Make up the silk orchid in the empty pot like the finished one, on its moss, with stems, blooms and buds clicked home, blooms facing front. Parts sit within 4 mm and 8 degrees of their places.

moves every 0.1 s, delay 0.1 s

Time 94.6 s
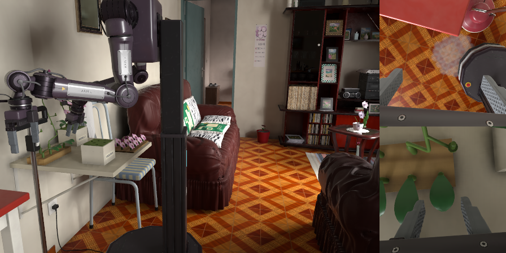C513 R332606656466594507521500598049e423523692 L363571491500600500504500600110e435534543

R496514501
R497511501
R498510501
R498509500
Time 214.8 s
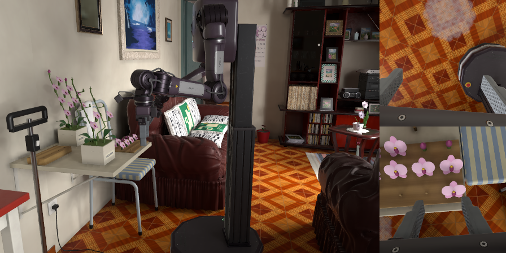C513 R431607708451587510521500598051e528514734 L458571514500600500493500600110e525534573

R494518506
R496508501
hold
hold
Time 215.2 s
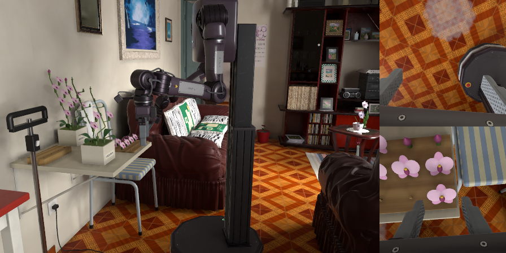C513 R428614711451587510521500598051e526516732 L458572514500600500493500600110e525534573

R501499499
R500500500
R494503500
R489506501
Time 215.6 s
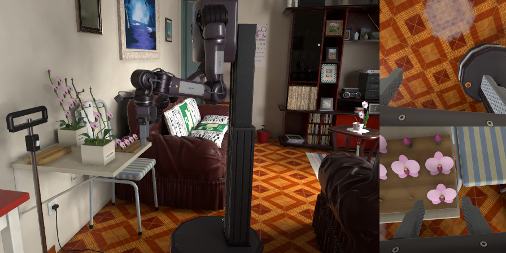C513 R428614711451587510521500598051e525517731 L458571514500600500493500600110e525534573

R487510501
R489514501
R494515500
R499513501
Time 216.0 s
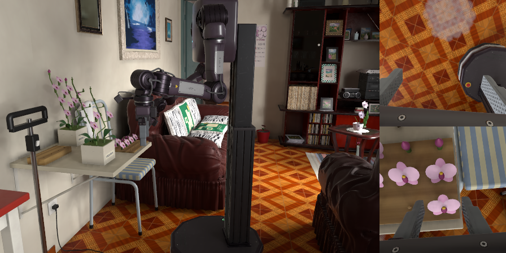C513 R423619712451587510521500598051e520520728 L458572514500600500493500600110e525534573

R501511500
R501509500
R501505500
hold
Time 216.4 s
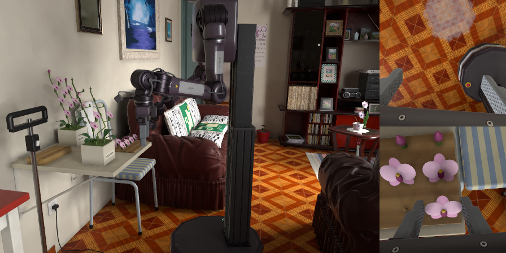C513 R422624712451586510521500598051e519522726 L458571514500600500493500600110e525534573

hold
R501499500500500499494
hold
hold
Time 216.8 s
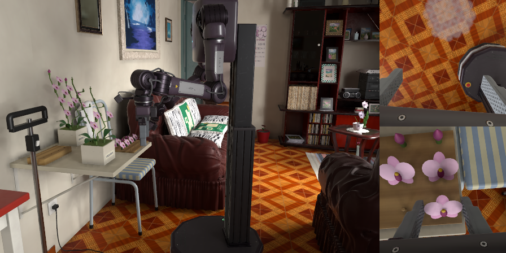C513 R423624712452587510521500598051e519522726 L458572514500600500493500600110e525534573

hold
R501500500500500501494
hold
R501500500500500500494
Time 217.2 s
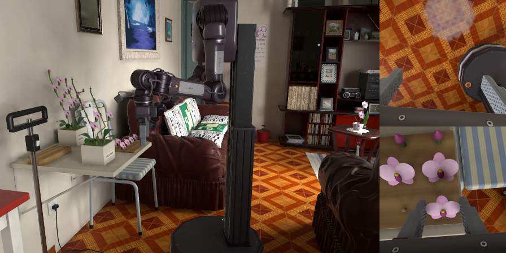C513 R423624712451587510521500598043e519522726 L458572514500600500493500600110e525534573

hold
R501500500500500500494
hold
hold
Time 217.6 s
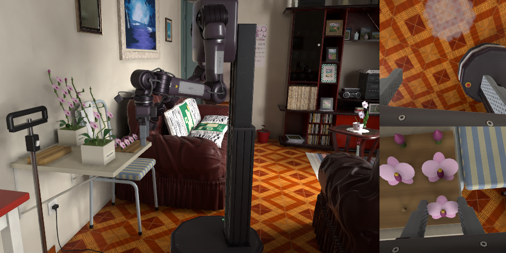C513 R423624712451587510521500598040e519522726 L458572514500600500493500600110e525534573

hold
R501500500500500500504
R501500500500500500504
R501500500500500500504
hold
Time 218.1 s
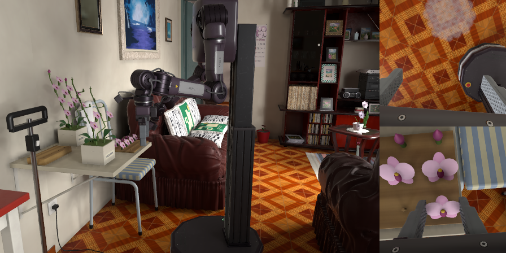C513 R423624712451587510521500598044e519522726 L458572514500600500493500600110e525534573

R501500500500500500504
hold
R501500500500500500504
hold
R501500500500500500504
hold
R501498500
R501492499
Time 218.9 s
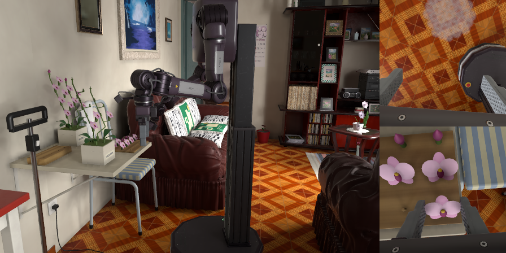C513 R423624712451587510521500598047e519522726 L458572514500600500493500600110e525534573

R499483498
R496472491
R493463482e501494508
R489460473
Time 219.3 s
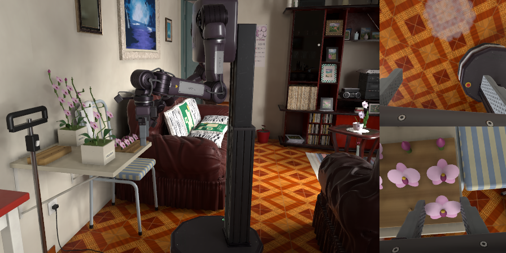C513 R422615709451587510521500598047e521519729 L458571514500600500493500600110e525534573

R486460468
R484461465
R484462464
R484464462
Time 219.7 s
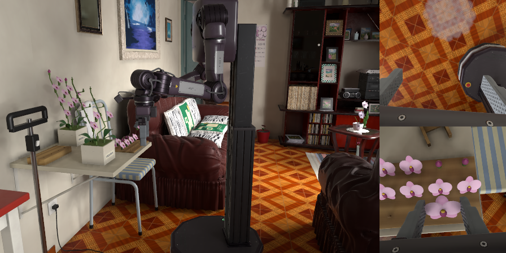C513 R415598695451587510521500598047e518521726 L458572514500600500493500600110e525534573

R484465462
R483466462
R482466462
R482467461
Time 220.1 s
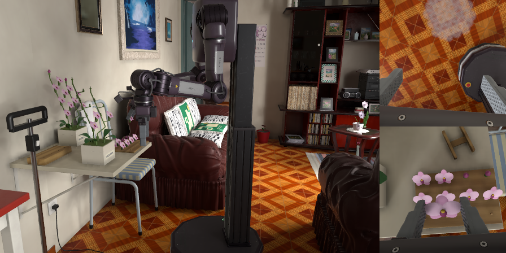C513 R407583678451587511521500598047e509526719 L458572514500600500493500600110e525534573

R482467461
R481468461
R480469461499499499500
R479470461
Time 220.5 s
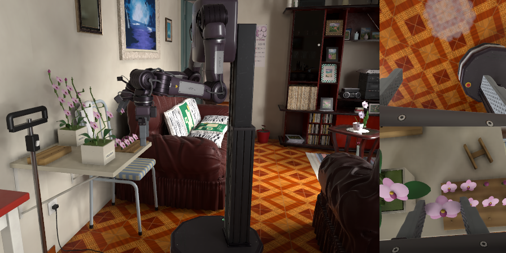C513 R399568660451587510521500598047e496528707 L458572514500600500493500600110e525534573

R479471461500500500500
R477474460
R477479461
R480492468
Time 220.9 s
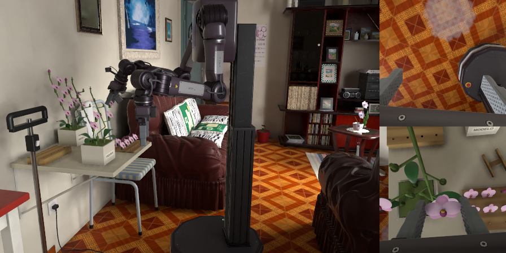C513 R388557642452587510520500598046e480525694 L458572514500600500493500600110e525534573

R485506478
R492515489
R498517498
R501511502
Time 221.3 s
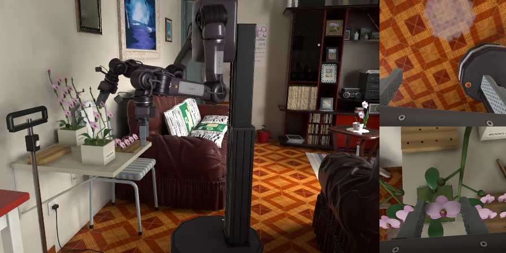C513 R382560634452587510520500598047e475523690 L458572514500600500493500600110e525534573

hold
hold
hold
R501501501
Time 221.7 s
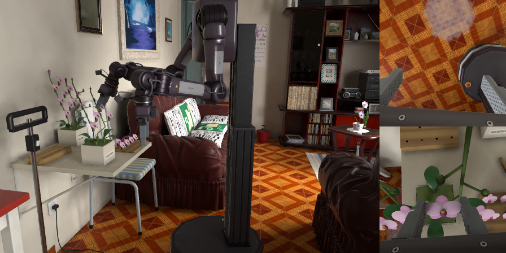C513 R382562634452587510520500598047e475523690 L458572514500600500493500600110e525534573

R501502501
R502503502
R501504502
R501505501
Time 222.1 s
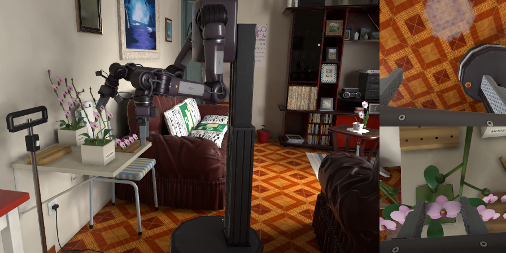C513 R382564634452587510520500598047e476523690 L458572514500600500493500600110e525534573

R501504501
R501502501
hold
hold
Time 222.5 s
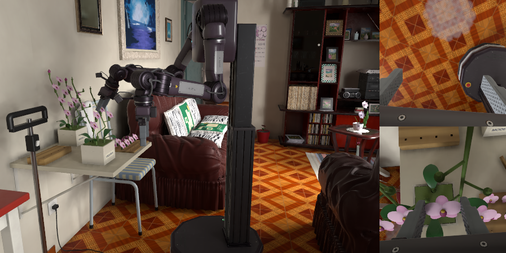C513 R382565634452587510520500598047e476523690 L458572514500600500493500600110e525534573

hold
R501503501
R501508501
R500510501
R500513501500500498500
R500514501
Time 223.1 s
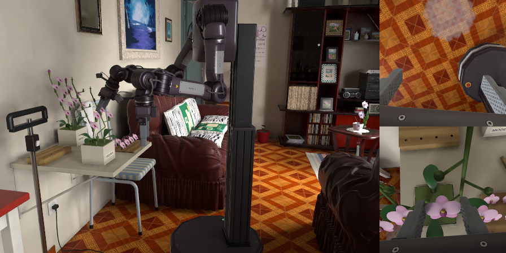C513 R382566634451586510520500598047e475522690 L459571514500600500493500600110e525534573

R500513502
R501505501500500499500
R502498501500500500500
R502497501
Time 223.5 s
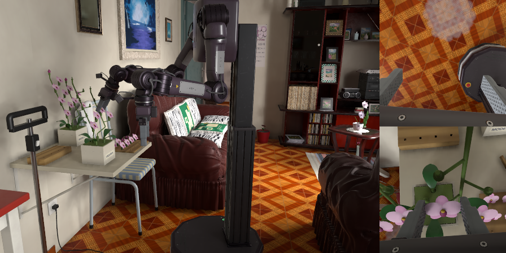C513 R382566634451587511521500598047e476523690 L458572514500600500493500600110e525534573

hold
hold
hold
R501496500
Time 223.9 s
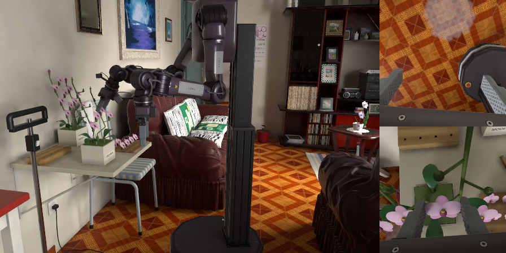C513 R382566634451587510520500598047e476523690 L458572514500600500493500600110e525534573

hold
R502499501
hold
hold
hold
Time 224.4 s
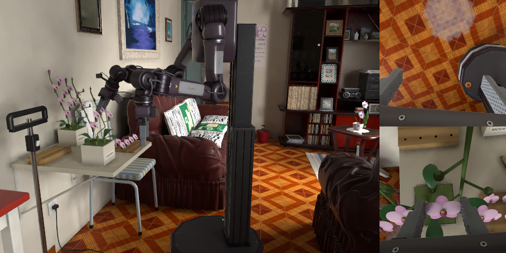C513 R382566634451587510520500598047e476523690 L458572514500600500493500600110e525534573

R501499501
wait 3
R501499501500500500510
R501499501500500500505
hold
hold
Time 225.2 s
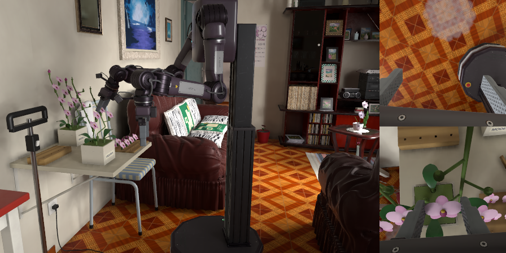C513 R382566634452587510520500598052e476523690 L458572514500600500493500600110e525534573

hold
hold
R506490500
R511481499500500501500
R515478500
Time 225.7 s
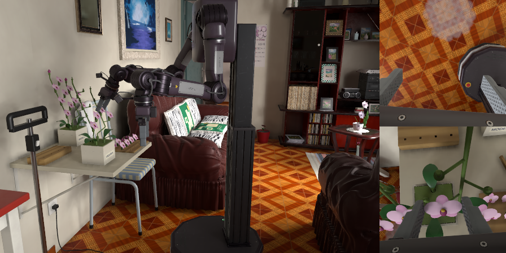C513 R384563634451587510520500598052e476523691 L458572514500600500493500600110e525534573

R519481503
R524495512
R527511521
R526526528
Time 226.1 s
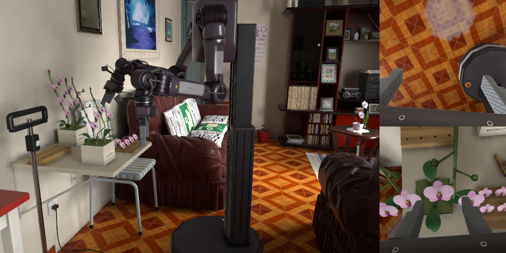C513 R392559637451586510520500598052e482525698 L458572514500600500493500600110e525534573

R524536531
R521541531
R519543529
R517544528
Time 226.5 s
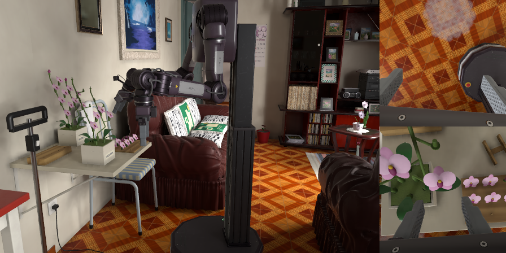C513 R402575649451586510520500598052e493526710 L458572514500600500493500600110e525534573

R515545528500501500500
R512546527
R508547526e507499507
R502546522e501500500
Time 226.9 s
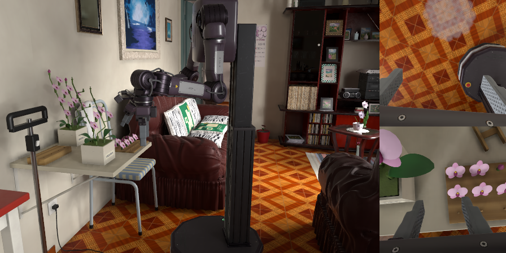C513 R408595661451587511521500598052e499525716 L458572514500600500493500600110e525534573

R496543517e496502493
R494532510
R493520505
R496509501
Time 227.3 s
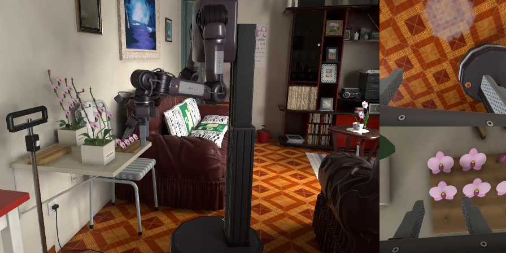C513 R406612668451587511521500598052e497526712 L458572514500600500493500600110e525534573

hold
hold
hold
R494502502
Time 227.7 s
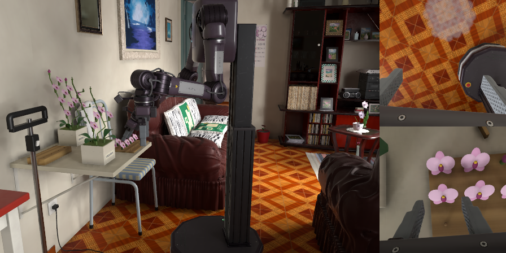C513 R405614668451586511521500598052e497526712 L458572514500600500493500600110e525534573

R488506503
R487510503
R490514503
R495514502499499500500
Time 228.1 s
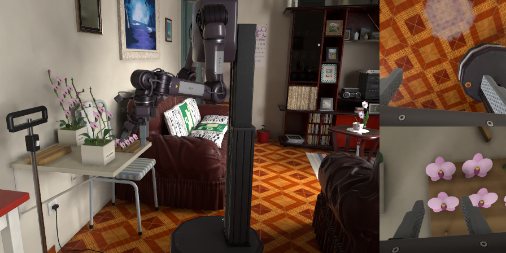C513 R400617669451587511521500598052e493527708 L458572514500600500493500600110e525534573

R499512501
R501511500500500500500
R502510501
R501505501
